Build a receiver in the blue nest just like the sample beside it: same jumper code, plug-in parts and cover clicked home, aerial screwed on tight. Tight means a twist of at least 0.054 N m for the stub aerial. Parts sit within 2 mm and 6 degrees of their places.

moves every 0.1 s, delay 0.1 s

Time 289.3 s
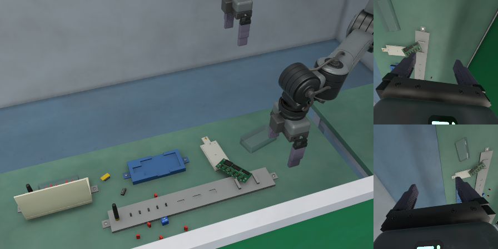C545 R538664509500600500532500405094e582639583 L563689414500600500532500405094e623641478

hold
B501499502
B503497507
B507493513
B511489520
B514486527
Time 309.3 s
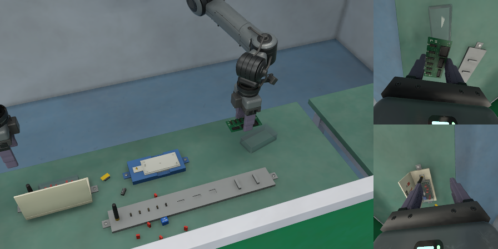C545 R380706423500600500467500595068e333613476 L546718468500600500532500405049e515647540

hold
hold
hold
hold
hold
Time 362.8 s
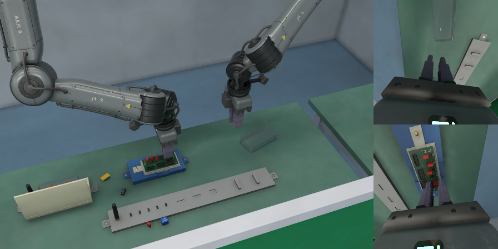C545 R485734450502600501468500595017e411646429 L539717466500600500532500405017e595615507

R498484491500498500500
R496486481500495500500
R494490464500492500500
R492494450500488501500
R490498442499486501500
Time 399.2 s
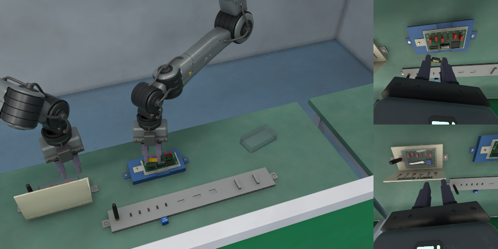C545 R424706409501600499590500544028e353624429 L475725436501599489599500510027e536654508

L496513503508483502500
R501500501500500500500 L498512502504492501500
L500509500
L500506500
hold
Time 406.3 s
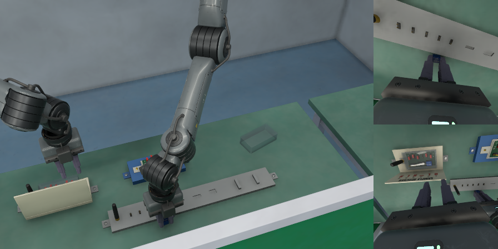C545 R424706409500600500590500543028e354624427 L486740392500600500591500541018e516645467

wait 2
L500494502
L500487506500501500500
L501482521500502500500
L503480538500502500500
L503482553501502500500
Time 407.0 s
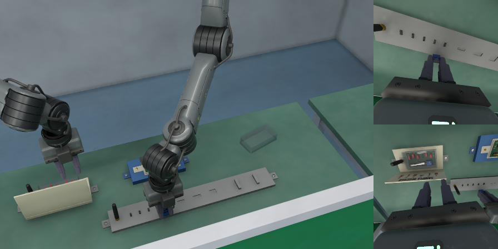C545 R424706409500600500590500543028e354624427 L486734399500600499592500539018e518648475

L503484559501503500500
L503487561501504500500
L504491561501503500500
L503497555500503500500
L502503545500503500500
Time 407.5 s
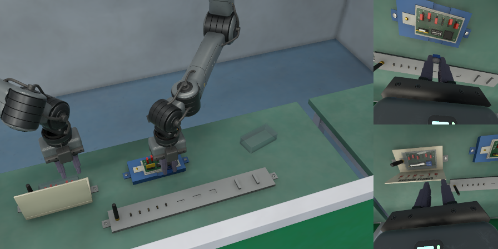C545 R424706409500600500590500543028e354624427 L488727431500600500594500534018e527654507

L501508529
L500512514501501500500
L500511505
L500507501
hold
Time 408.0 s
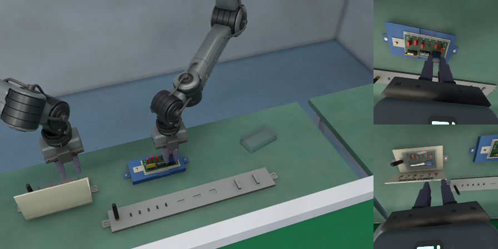C545 R424706409500600500590500543028e354624427 L488731442500600500595500532018e533653516

hold
L500500499
hold
L500501500
L500503501499500500500
L500505501
L500505500499500500500
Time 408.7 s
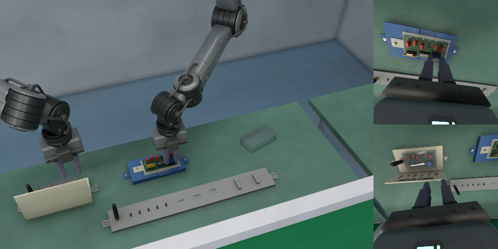C545 R424706409500600500590500543028e354624427 L488732442500600500595500532018e534653516

L499504499
L499503500
hold
hold
L500507500
L500511500
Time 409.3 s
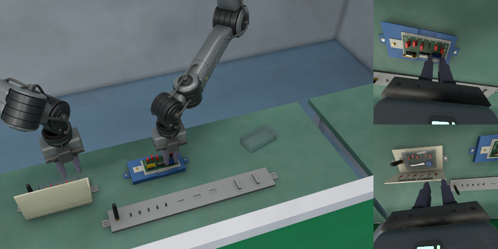C545 R424706409500600500590500543028e354624428 L488733442500600499595500532018e534653515

hold
hold
hold
L500504501
L500499500
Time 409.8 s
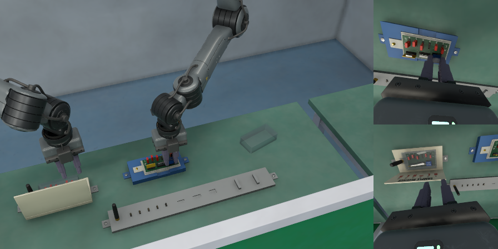C545 R424706409500600500590500543028e354624428 L488734442500600500595500532018e534653515

L500498500
hold
hold
hold
L500501500
L499502500500500500510
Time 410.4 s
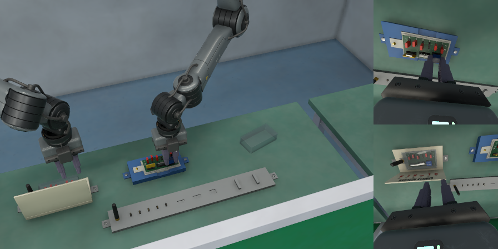C545 R424706409500600500590500543028e354624427 L488733442500600499595500532018e534653515

L499502500500500500508
L500501500
hold
hold
hold
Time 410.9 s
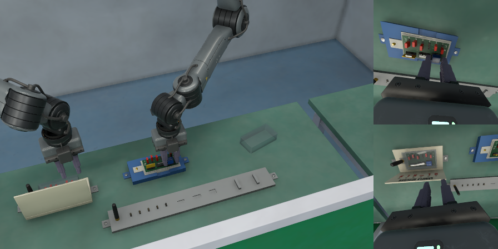C545 R424706409500600500590500543028e354624427 L488734442500600499595500532026e534653515

L500499500
L500496500
L500492500
hold
L500498500
hold
